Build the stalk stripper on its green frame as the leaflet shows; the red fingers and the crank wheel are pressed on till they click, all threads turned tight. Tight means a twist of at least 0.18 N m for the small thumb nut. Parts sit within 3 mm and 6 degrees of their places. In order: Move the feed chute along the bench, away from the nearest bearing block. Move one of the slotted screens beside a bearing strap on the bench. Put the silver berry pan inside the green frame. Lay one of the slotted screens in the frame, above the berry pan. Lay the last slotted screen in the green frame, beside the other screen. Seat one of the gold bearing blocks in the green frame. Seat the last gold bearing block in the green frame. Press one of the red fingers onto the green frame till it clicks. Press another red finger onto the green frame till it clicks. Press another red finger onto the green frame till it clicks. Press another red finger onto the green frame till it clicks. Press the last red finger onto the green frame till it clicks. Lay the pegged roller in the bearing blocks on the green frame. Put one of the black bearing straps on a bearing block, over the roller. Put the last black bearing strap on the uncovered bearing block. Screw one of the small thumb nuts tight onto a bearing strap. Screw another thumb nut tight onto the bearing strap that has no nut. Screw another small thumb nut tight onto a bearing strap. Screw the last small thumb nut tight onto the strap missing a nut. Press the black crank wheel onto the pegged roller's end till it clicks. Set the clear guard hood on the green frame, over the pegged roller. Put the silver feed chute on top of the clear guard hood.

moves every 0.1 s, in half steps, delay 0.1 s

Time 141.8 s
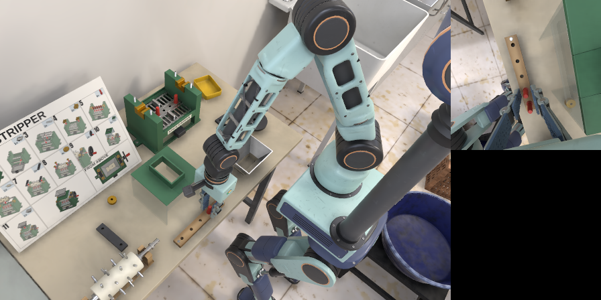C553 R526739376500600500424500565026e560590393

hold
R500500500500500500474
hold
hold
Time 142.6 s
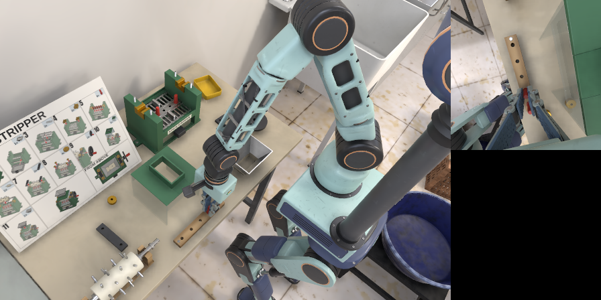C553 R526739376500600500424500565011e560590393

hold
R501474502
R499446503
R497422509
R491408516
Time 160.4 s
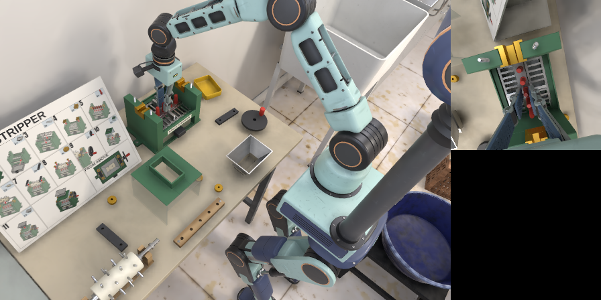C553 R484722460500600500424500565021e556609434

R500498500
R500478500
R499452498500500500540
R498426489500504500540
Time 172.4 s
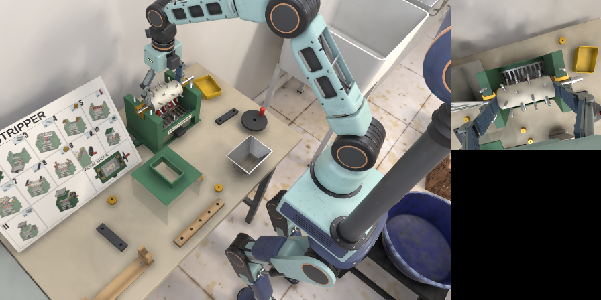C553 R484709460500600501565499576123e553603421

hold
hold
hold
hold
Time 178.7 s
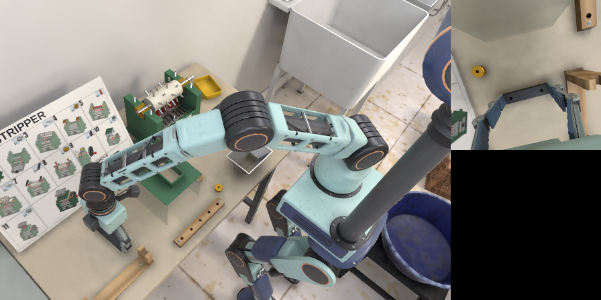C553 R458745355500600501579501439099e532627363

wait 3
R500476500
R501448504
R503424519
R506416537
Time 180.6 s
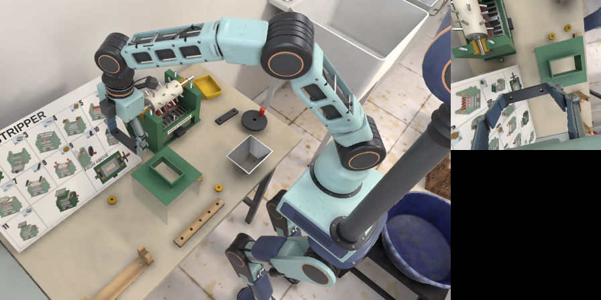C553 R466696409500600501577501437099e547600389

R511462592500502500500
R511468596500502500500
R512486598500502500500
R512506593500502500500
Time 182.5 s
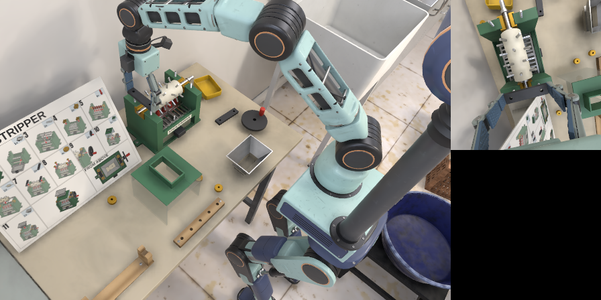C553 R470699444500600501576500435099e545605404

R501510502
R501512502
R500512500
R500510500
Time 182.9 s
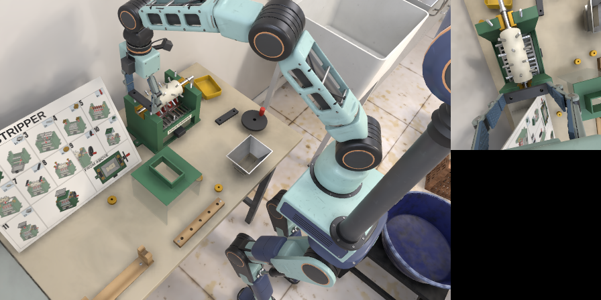C553 R471702444500600500576500435099e544605405

R500510500
R500510500
R500512500
R500512500
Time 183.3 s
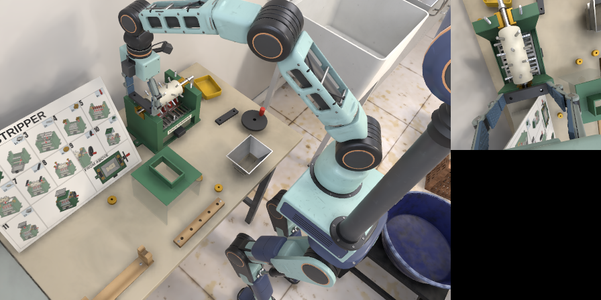C553 R471704444500600501576500435099e544606405

R500510500
R500510500
R500512500
R500512500
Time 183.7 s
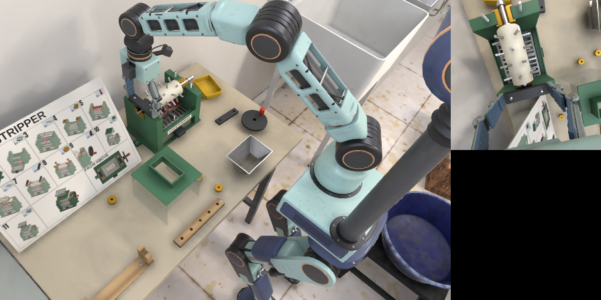C553 R471706444500600501576500435099e543607405

R500510500
R500506500
hold
hold
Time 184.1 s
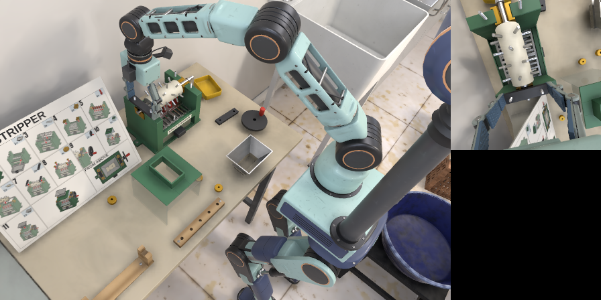C553 R471708444500600501576500435099e543607405

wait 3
R500506500500500500510
R500506500500500500508
hold
hold
R500496500
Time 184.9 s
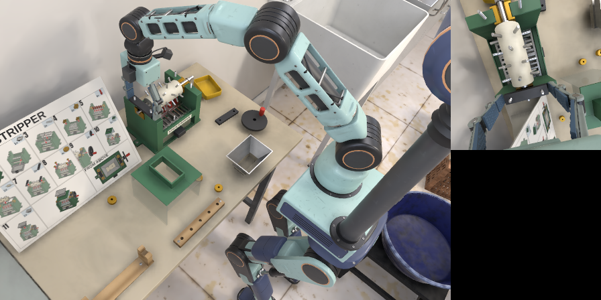C553 R471709444500600501576500435107e543607405

R503474498500498500500
R512448497500494500507
R539442493500482500500
R565452490502470499500
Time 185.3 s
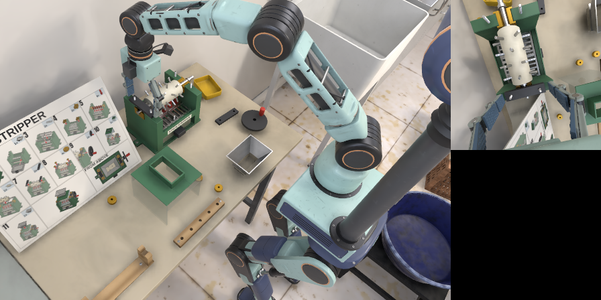C553 R472703444500600501577500436107e545605404

R577468489500464500500
R579480493499462498500
R577492499499462498500
R573500502501462497500
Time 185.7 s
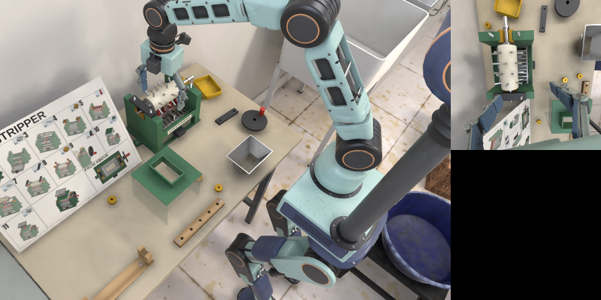C553 R490695442500600501592501461114e562590402

R572506507501462497500
R569514514499462498500
R567524518499462498500
R564534524499462498500
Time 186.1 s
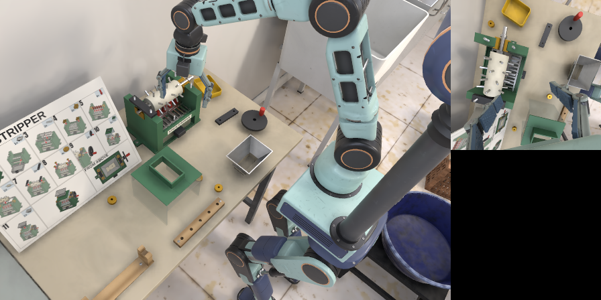C553 R503697443500600501599500486114e570586402

R562544531500462500500
R559548538500462500500
R558548540501462497500
R556548544501462497500
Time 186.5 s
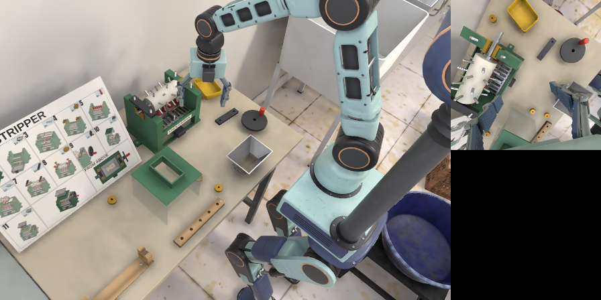C553 R517706450500600500599500516114e574585406

R553546547500462500500
R552546549500464500500
R551548555502464499500
R547548560502462499500
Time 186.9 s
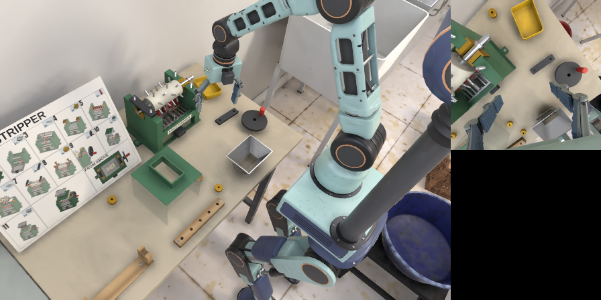C553 R529716460501600500590499543114e574587414

R542544556500466500500
R536542550500472500500
R524536537501478502500
R516528523501486502500
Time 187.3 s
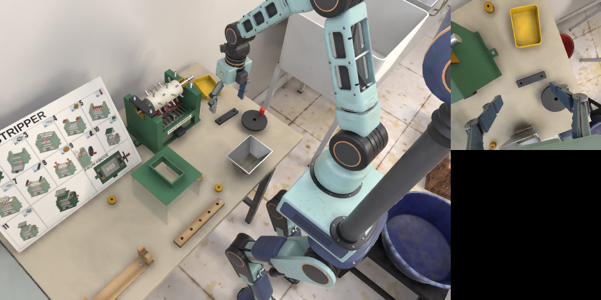C553 R538726472501600500576499565114e574592425

R508518512502494499500
R503512505502498499500
R501508502
R500506500
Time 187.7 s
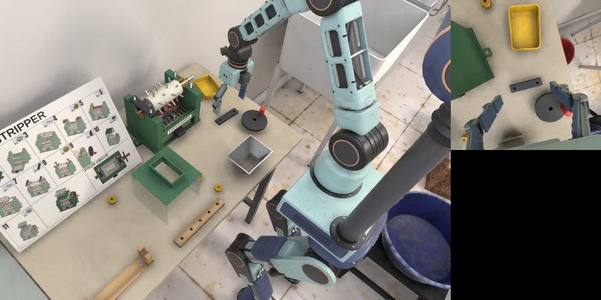C553 R541731475501600501571499570114e574594429

hold
hold
hold
R500520500
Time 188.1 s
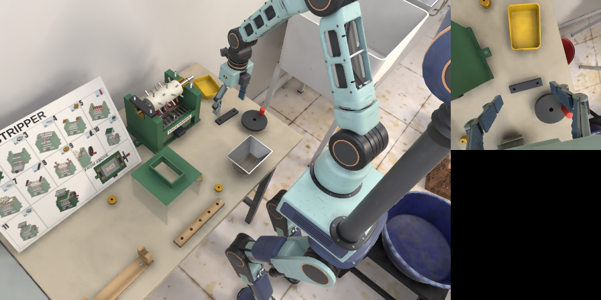C553 R541732475501600501571499570114e573594429

R499540498
R499550498
R500546500
R500536500
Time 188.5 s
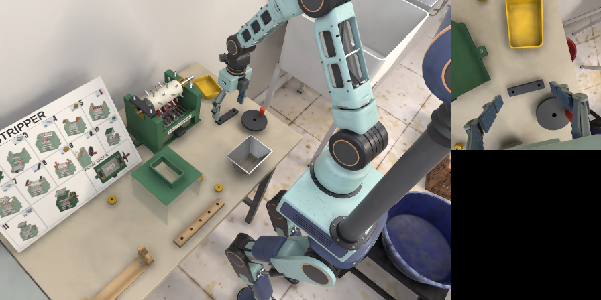C553 R540740475501600501571499570114e570599434

R500526500
R500516500
R500510500
R500506500
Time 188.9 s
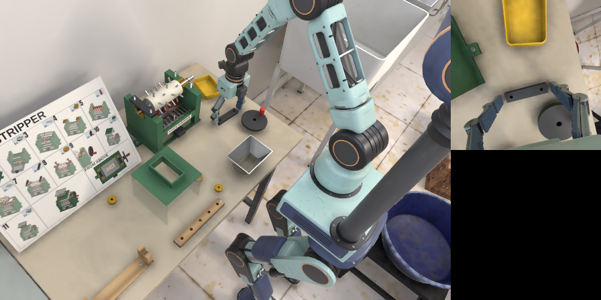C553 R540745475501600501571499570114e568601436

hold
hold
R500500500500500500460
R500500500500500500460
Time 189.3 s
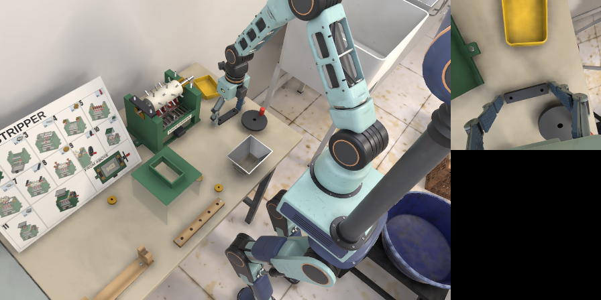C553 R540746475501600501571499570114e568602436

R500500500500500500460
R501500502500500500460
R501502502500500500490
R501502502500500500490
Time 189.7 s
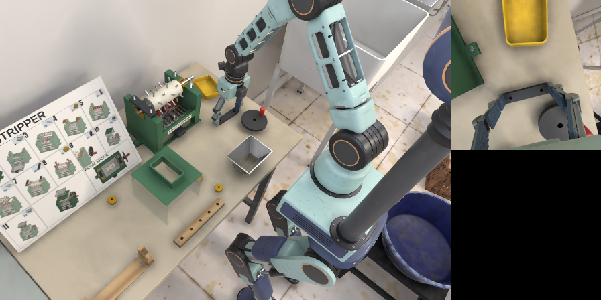C553 R540746475501600501571499570100e568602436

R500502500500500500490
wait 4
R498474501
R498444504500504500500
R491416511500510500500
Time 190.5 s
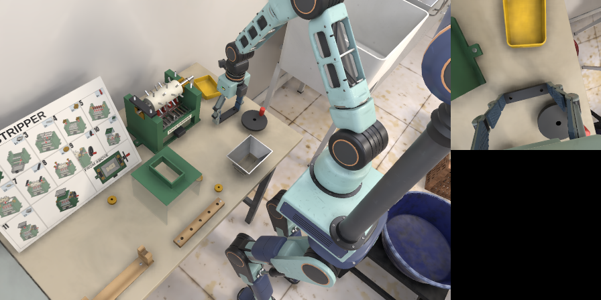C553 R540742475500600501572499570099e569601435

R482402519500518500500
R473398528499526498500
R467402534497532499500
R465406538498536501500
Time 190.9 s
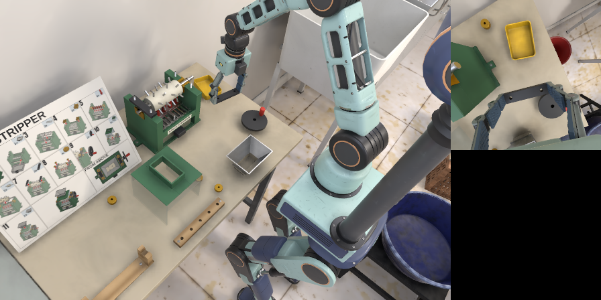C553 R535718481501600500584499555099e574592426

R463406539500538500500
R462410533500538500500
R461420528500538500500
R463442520500538500500
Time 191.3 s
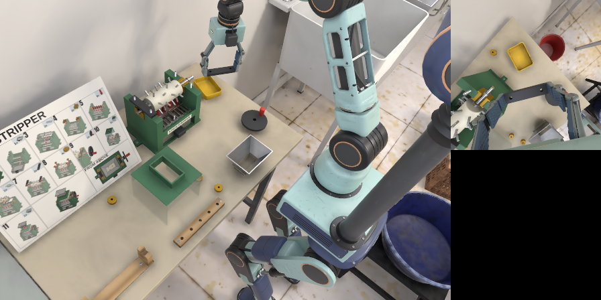C553 R528701488500600500595500532099e574591424

R463468513500538500500
R463484506500538500500
R461488499500538500500
R461490495500538500500
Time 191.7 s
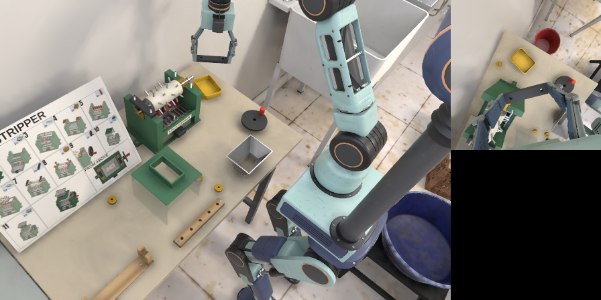C553 R519693490501600500600499499099e568594424

R463492491500538500500
R464490486500538500500
R463490481500536500500
R461490478500536500500
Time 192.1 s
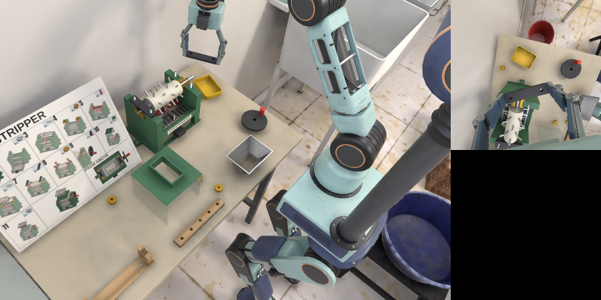C553 R512691488501600500596499473099e564596423

R463492474500536500500
R462492468501538502500
R461498463500536500500
R468516466500532500500
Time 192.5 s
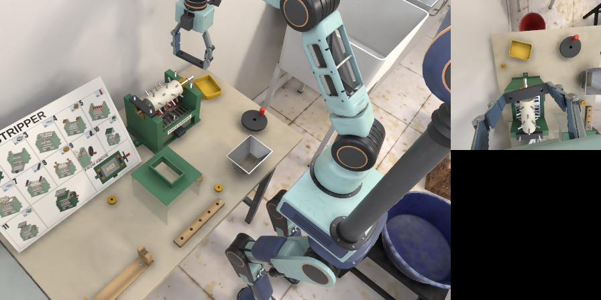C553 R503690481500600501585500447099e560597419

R475538473500524500500
R487540484500514500500
R496532493
R500522500
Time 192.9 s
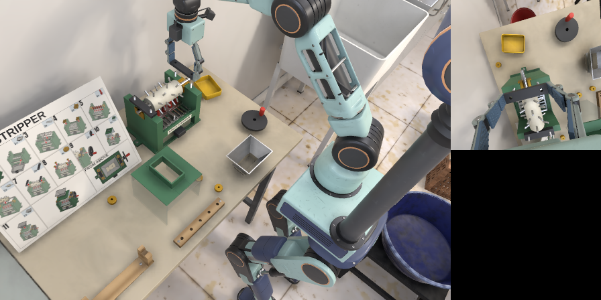C553 R499697477501600501576500435099e556599416

R501516502
R500508500
R500504500
hold
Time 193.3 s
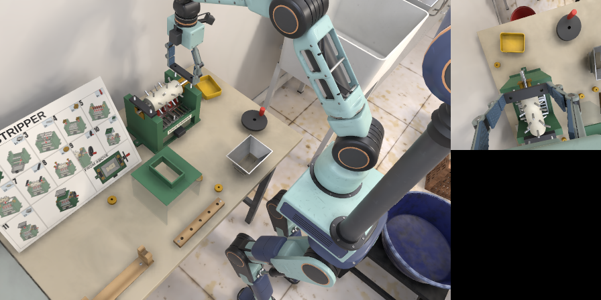C553 R499700477501600500576500435099e555600417

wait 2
R500502500
R500506500500502500500
R501510502
R501512502
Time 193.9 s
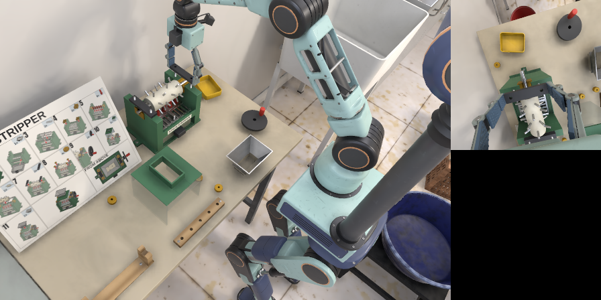C553 R499701477501600500575500434099e555600417

R500512500
R500510500
R500510500
R500512500
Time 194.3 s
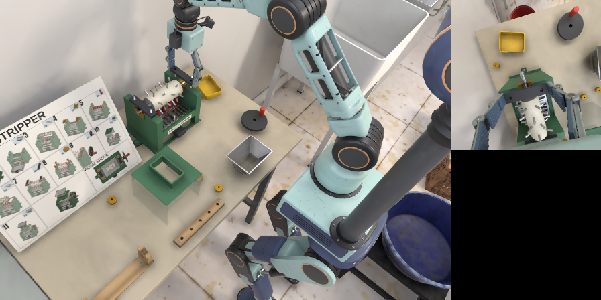C553 R499703477501600500575500434099e554601417

R500512500
R500512500
R500512500
R500510500
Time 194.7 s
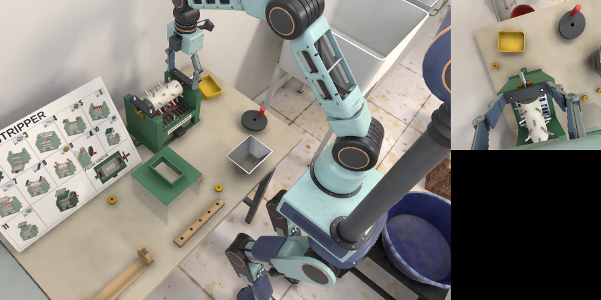C553 R499706477501600500575500434099e554601418

R500510500
R500510500
R500510500
R500508500
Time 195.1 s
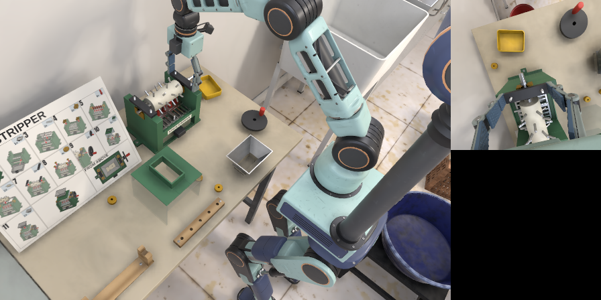C553 R499708477501600500575500434099e553602418

hold
R500500500
hold
hold
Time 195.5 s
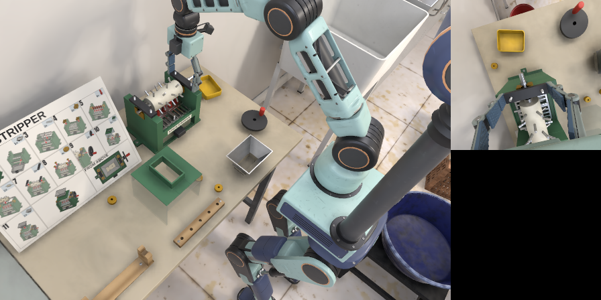C553 R499708477500600501575500434099e553602418

hold
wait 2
R500502500500500500510
R500502500500500500508
hold
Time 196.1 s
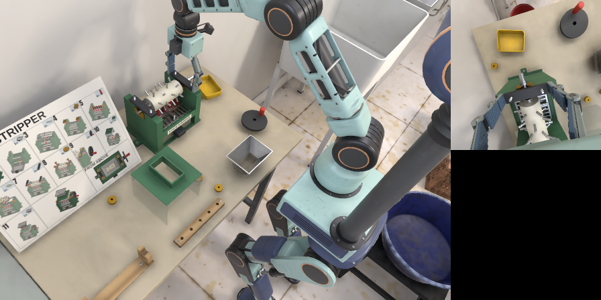C553 R499708477500600501575500434109e553602418

hold
R500494500
R499472498
R498444497500498500460
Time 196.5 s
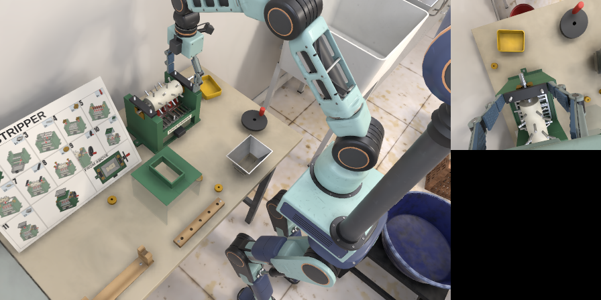C553 R499707477501600501575500434107e553602418

R494420487500492500460
R488412472500486500460
R476432449500476500460
R468462430499466498464
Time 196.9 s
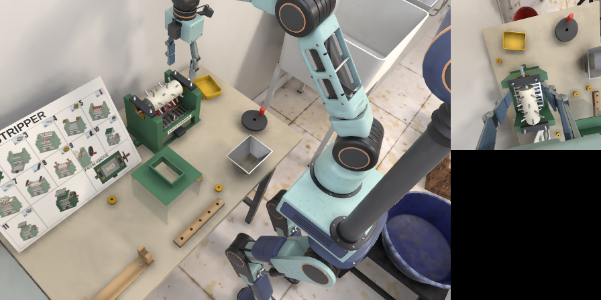C553 R497690473500600501580501441070e557597415

R463486423499462498500
R462496422500462500500
R465500422500462500500
R464502421500462500500
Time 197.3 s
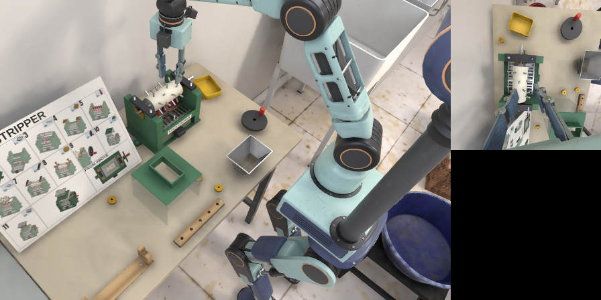C553 R488687454500600501595500469041e558594407

R463510423500462500500
R462518422500462500500
R463526423499464498500
R465532422497464499500
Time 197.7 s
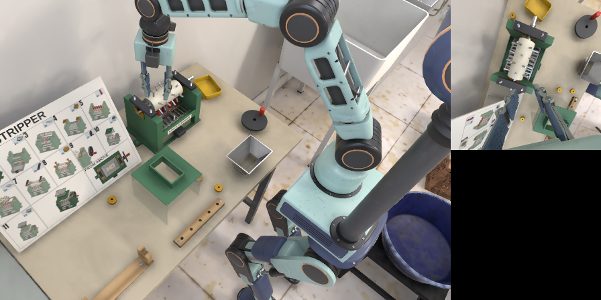C553 R481690439500600501600500494041e557594403

R463538423498462501500
R464540425500462500500
R464540421500462500500
R464542421498462501500
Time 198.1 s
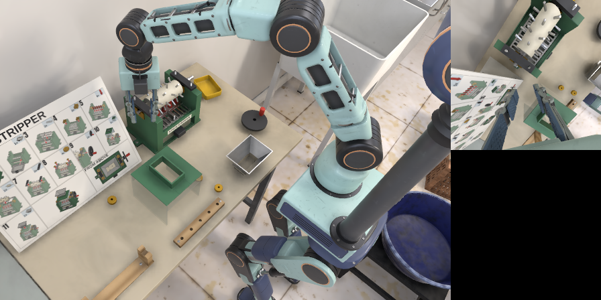C553 R473698422501600501597499523041e552597399

R463542423498462501500
R463544423499462503500
R463542423499464503500
R465542422500464500500
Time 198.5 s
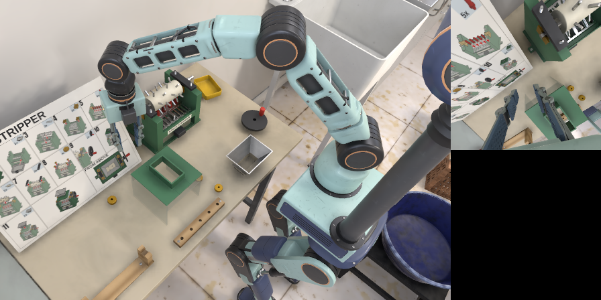C553 R464707405500600501587499550041e545603395

R463546423500462500500
R464550425498462501500
R470552433498468501500
R476554449499476503500
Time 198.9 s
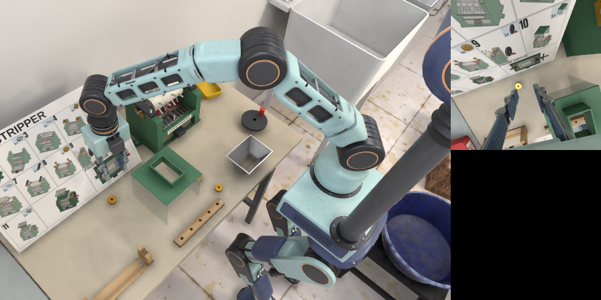C553 R457718389501600501569499572041e537611390

R485546467499484503500
R494534487
R498522497500498500500
R500514500
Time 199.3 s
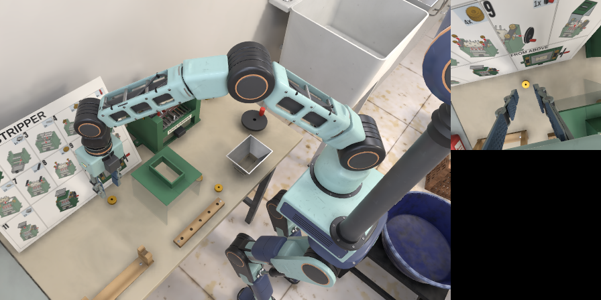C553 R454727383500600501562499578041e533618387

R500508500
R500506500
hold
hold
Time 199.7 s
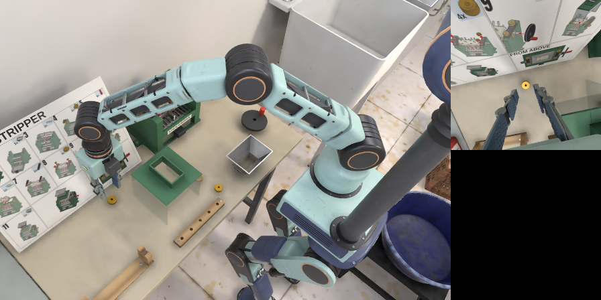C553 R454729383500600501562499579041e532620387

hold
R500518500498500501500
R502540499
R502550499
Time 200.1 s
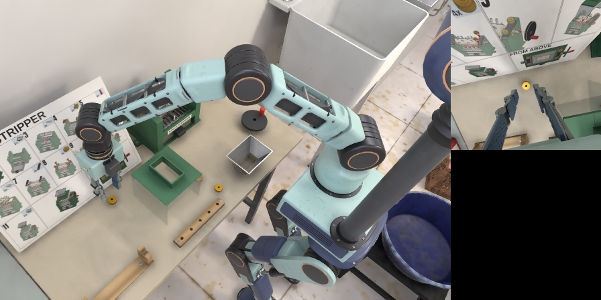C553 R454731382500600500562500579041e531620387

R500546500
R500534500
R500524500
R500516500
